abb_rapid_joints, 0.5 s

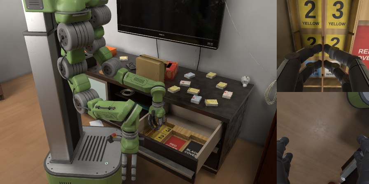R joints 42 -23 44 92 121 146 -11, 318 -415 545, 0 0 -100, 0 100 0, 126, tips 18 -74 147, 18 74 147, -18 74 147, -18 -74 147. L joints -24 -14 45 52 150 99 -39, 423 46 400, 0 0 -100, 84 -54 0, 0, tips 18 6 146, 18 -7 146, -18 -6 146, -18 7 146. Torso joints 430. Base. Camera 405 -1143 1271, -7 88 -47, 100 8 0
T_ROB_R: MoveAbsJ [42.4,-23.3,43.6,91.6,121.2,146.4,-11.3], vmax, fine, tool0;
T_ROB_R: g_MoveTo 126.1;
T_ROB_R: Set_thumb [18.4,-73.8,146.7];
T_ROB_R: Set_index [18.4,73.6,146.7];
T_ROB_R: Set_middle [-18.4,73.6,146.7];
T_ROB_R: Set_ring [-18.4,-73.7,146.7];
T_ROB_L: MoveAbsJ [-23.7,-14.2,45.1,51.8,149.7,99.1,-39.1], vmax, fine, tool0;
T_ROB_L: g_MoveTo 0.0;
T_ROB_L: Set_thumb [18.4,6.5,146.1];
T_ROB_L: Set_index [18.4,-6.9,146.3];
T_ROB_L: Set_middle [-18.4,-6.5,146.1];
T_ROB_L: Set_ring [-18.4,7.0,146.0];
Set_torso [429.6];
Set_base [0.0,0.0,0.0];

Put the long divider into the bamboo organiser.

T_ROB_L: MoveAbsJ [-23.7,-13.2,44.3,51.0,150.0,98.5,-39.1], vmax, fine, tool0;
T_ROB_L: Set_thumb [18.4,-16.6,132.0];
T_ROB_L: Set_index [18.4,25.6,124.0];
T_ROB_L: Set_middle [-18.4,25.7,124.0];
T_ROB_L: Set_ring [-18.4,-25.4,124.7];
